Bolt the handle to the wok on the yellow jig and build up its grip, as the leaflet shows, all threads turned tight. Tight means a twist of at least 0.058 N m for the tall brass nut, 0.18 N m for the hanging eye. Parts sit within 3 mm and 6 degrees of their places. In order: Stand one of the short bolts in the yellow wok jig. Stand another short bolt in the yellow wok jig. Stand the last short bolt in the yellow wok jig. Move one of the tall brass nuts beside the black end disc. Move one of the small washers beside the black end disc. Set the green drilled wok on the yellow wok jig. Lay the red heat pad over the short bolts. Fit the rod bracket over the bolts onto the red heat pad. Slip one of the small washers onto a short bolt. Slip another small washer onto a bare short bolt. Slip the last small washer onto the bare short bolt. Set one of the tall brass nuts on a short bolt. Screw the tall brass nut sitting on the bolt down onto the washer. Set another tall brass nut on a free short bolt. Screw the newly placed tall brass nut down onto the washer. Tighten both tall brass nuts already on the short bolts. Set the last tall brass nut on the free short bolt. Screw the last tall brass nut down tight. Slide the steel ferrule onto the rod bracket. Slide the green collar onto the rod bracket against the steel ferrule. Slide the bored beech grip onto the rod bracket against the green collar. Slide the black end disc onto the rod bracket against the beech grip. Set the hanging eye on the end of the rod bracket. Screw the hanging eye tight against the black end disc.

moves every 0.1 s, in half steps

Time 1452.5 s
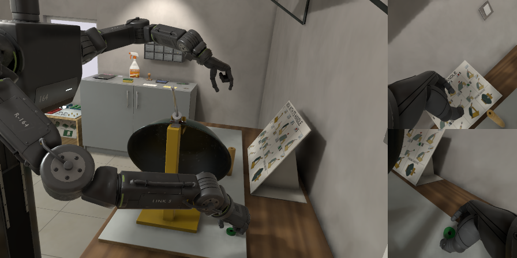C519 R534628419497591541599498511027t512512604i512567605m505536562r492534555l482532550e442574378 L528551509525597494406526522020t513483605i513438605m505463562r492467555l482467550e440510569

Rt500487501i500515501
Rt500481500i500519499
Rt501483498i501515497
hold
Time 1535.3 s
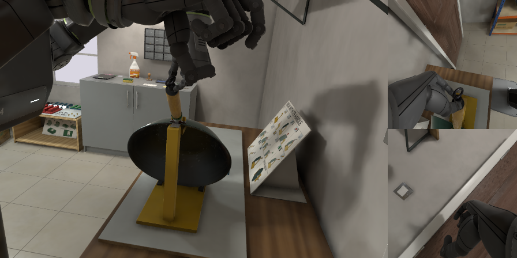C519 R509510327563577491576436489023t513515591i514564591m505536562r491533556l482533550e417538297 L490532407455583533446445564004t514473604i513450605m506463556r492465550l482466545e456480470

Lt500493498i501507498
L497498502t500492498m500500499
Lt500491497i501508497r499499499
L497500502t500492498m500500498l500499499
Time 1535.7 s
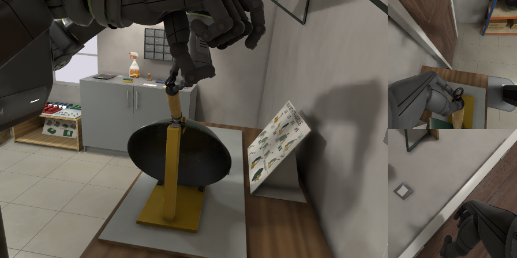C519 R509510327563577491576436489023t513515591i514564591m505536562r491533556l482533550e417539297 L490532407452580536453442566003t513472604i513451605m506463555r492465550l482466545e456479467

Lt500496499i501505499l500500499
Li501504499m500500501l501500500
Lr500500501
Lt500498499i500502499m500500501l500500501
Lt500499500i500500499m500500499r500500499l499500500
Lt500501500i500499500r500500499
Lt500502500i500498500
Lt500502500i500498500
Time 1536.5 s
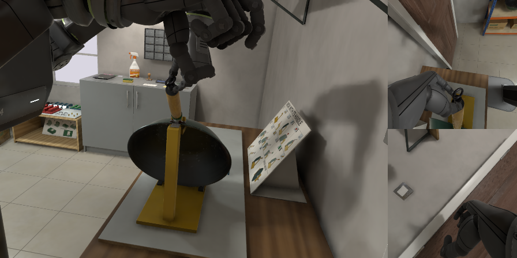C519 R509510327563577491576436489023t513515591i514564591m505536562r491533556l482533550e417539297 L490532407452580536453442566007t513475605i513448605m506463555r491465549l481466545e456479467

Lt500504500i499496500
Lt500505500i500494500m500500502r500501502l501501502
Lr500502503
Li500496500m499500506r501502503
Lr500502503l501500501
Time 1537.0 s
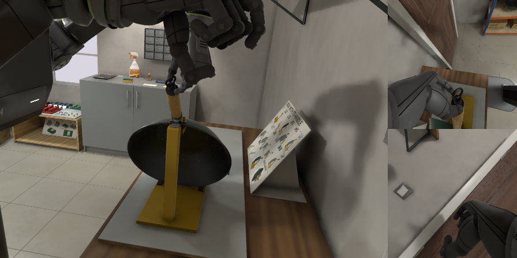C519 R509510327563577491576436489023t513515591i514564591m505536562r491533556l482533550e417539297 L490532407452580536453442566014t513480605i513442605m506463557r492466551l482467546e456479467

Lm499500505r500500502l500500501
Lm500500502r500500502l500500501
Lm500500502l500500501
Lr500500502l500500501
Lr500499502l501501503
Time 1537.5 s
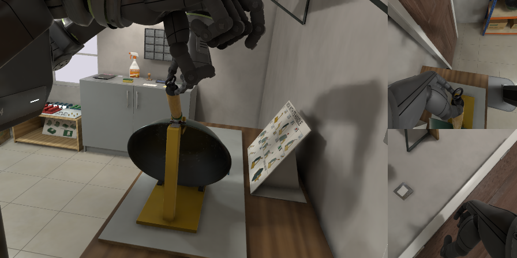C519 R509510327563577491576436489023t513515591i514564591m505536562r491533556l482533550e417539297 L490532407452580536453442566015t513480605i513441605m505463562r492467554l482467548e456479467

Ll501501502
Ri500501501 Ll500500501
Rt501498504i499504506
Rt501490511i498512512
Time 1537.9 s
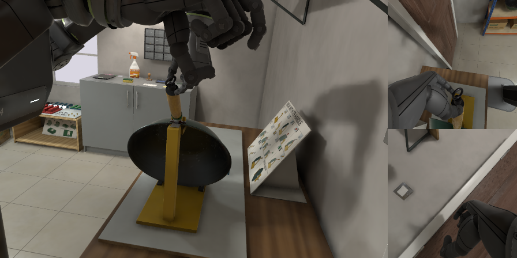C519 R509510327563577491576436489026t514514593i513567595m505536562r491533556l482533550e417539297 L490532407452580536453442566015t513480605i513441605m505463562r492466556l482467550e456479467

Rt501481513i499520512
Rt499478508i500519506
Rt499485502
Ri501504499
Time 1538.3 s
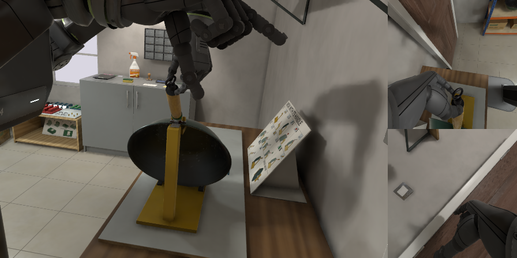C519 R509510327563577491576436489058t513492604i512588604m505536562r491533556l482533550e417539297 L490532407452580536453442566015t513480605i513441605m505463562r492466556l482467550e456479467

Rt499497500
hold
hold
R495500518504496502500t500508501i500496501 L507484496e482480462
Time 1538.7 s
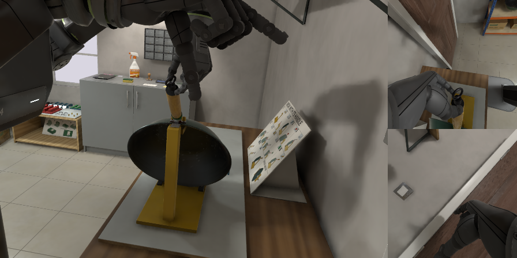C519 R509510327563577491576436489061t512490603i513589604m505536562r491533556l482533550e417539297 L490532407452580536453442566015t513480605i513441605m505463562r492466556l482467550e456479467

R489502534509490506500t500514501i500491501e503492501 L518466491e463462431
R483504557517484511500i500489501e501478497 L534450497497494492500e463462438
R478508575523478513500i500488500e499470496 L540448514494488484500
R474512592528474517500i500487500e504476499 L540472546491480475500e486482540
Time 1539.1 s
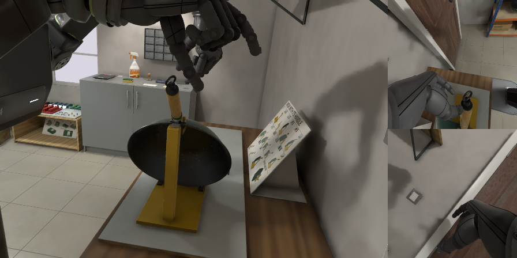C519 R507512335560580502580441490040t513504606i513577605m505536562r491533556l482533550e417536297 L495525406454582534449444566015t513480605i513441605m505463562r492466556l482467550e450473459

R472514603531470518500t500503498i500487500e507478500 L532498577487476470500e487484593
R471516608532470519500t500508499i500487500e511488505 L527518598487472466500e484488624
R467518609533470521500t500512500i500488500 L523526603486472464500e480498633
R464520608533470521500t500511500i500488500 L522532605486472464500e481512638
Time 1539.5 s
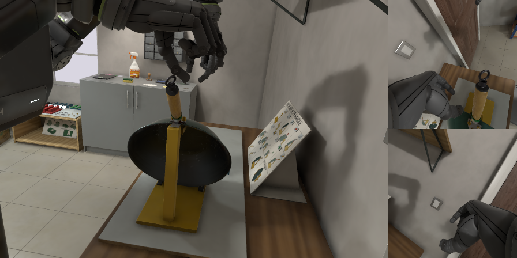C519 R502515356547584529588453495023t513513604i513559605m505536562r491533556l482533550e418533297 L502528422467593519428462559015t513480605i513441605m505463562r492466556l482467550e447471477

R462522605533470521500t500510500i500489500 L524536609485474462500e480530640
R462522605533472521500t500510500i500495500 L527544617486474461500e480548643
R461522608533472521500t500510500i500496500 L530548622486476461500e478566640
R461520610533472521500t500501500 L533550622486476461500e476582634
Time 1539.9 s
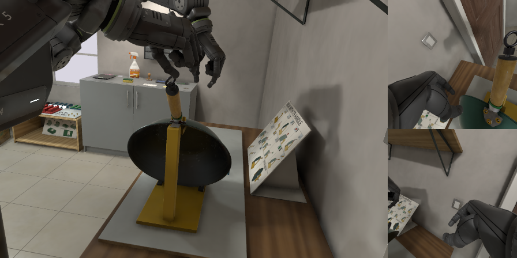C519 R495519374530580552593464502007t513524604i513551605m505536562r491533556l482533550e423536301 L508535441487599507414485549015t513480605i513441605m505463562r492466556l482467550e444477502

R462518609532472519500t500503499i501492498m500500499r500501498l500500498 L536552620486476461500e477596624
R463516606532474519500t500503500i500499500m500500501r500500499l500499500 L541552612486474461500e478606611
R466516597529476519500 L544552605487472463500e478614596
R476520579522484514500t500503501m500500501r500500501l500500501 L544550598487472463500e476610579
